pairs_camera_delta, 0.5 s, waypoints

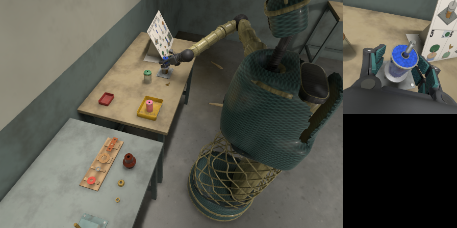R -50 -402 1589, -70 1 71, 57 -59 57, 76. Base. Camera 1014, 5 -67 -74

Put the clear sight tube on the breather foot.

position x=+31 y=+2 z=-30 rotation rx=+0.0 ry=-0.5 rz=-0.6 | base forward=+0 left=+0 turn_left=+0.0
